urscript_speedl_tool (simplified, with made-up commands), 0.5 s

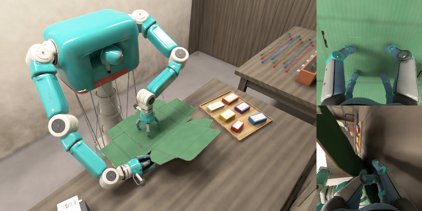R -42 852 557, 79 26 55, -52 76 39, 0, tips 0 20 109, 18 0 130, 0 24 130, -18 0 131. L -68 871 777, 1 100 0, -5 0 100, 86, tips 0 52 124, 47 0 125, 0 -48 125, -46 0 125. Base. Camera 1676, -1 67 74, 100 2 0

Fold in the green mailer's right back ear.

right: speedl(in_tool([-0.006, 0.073, -0.132, -0.54, 0.09, -0.37]), a=5)
right: rq_move(255)
right: set_thumb([0.000, 0.000, 0.000])
right: set_index([0.000, 0.000, 0.000])
right: set_middle([0.000, 0.000, 0.000])
right: set_ring([0.000, 0.000, 0.000])
left: speedl(in_tool([-0.099, 0.013, 0.035, 0.00, 0.00, -0.21]), a=5)
left: rq_move(55)
left: set_thumb([0.000, 0.032, -0.002])
left: set_index([0.056, 0.000, 0.001])
left: set_middle([0.000, -0.056, 0.001])
left: set_ring([-0.055, 0.000, 0.001])
set_base([0.000, 0.000, 0.000])
